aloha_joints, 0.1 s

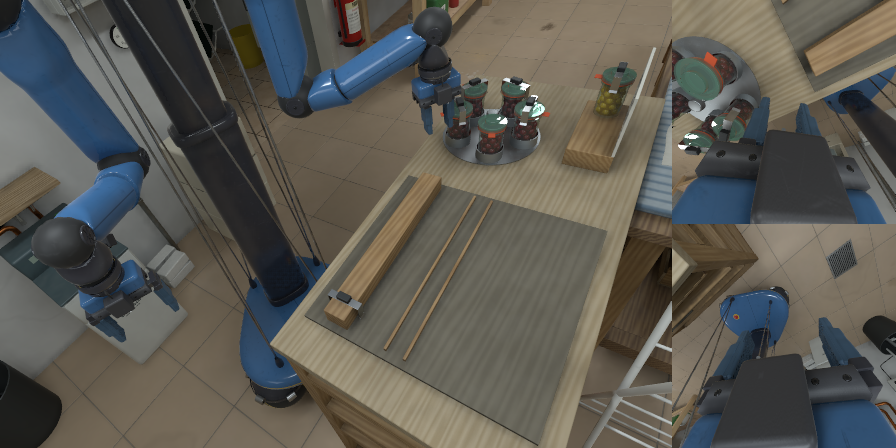R joints 17 -16 128 0 -112 -17, 315 -288 135, 0 0 -100, 0 -100 0, 94. L joints 53 -8 124 -1 -113 -71, 259 460 154, 3 5 -100, -29 -96 -6, 40. Torso joints 830. Base. Camera 871 -74 719, -65 23 -73, 51 84 -19
[0.933, -0.133, 2.162, -0.009, -1.973, -1.231, 0.42, 0.298, -0.277, 2.226, 0.000, -1.947, -0.297, 1.00, 0.830, 0.000, 0.000, 0.000]

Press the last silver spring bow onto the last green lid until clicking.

[0.773, -0.178, 2.181, 0.000, -1.977, -0.984, 0.42, 0.298, -0.276, 2.225, 0.001, -1.947, -0.297, 1.00, 0.830, 0.000, 0.000, 0.000]
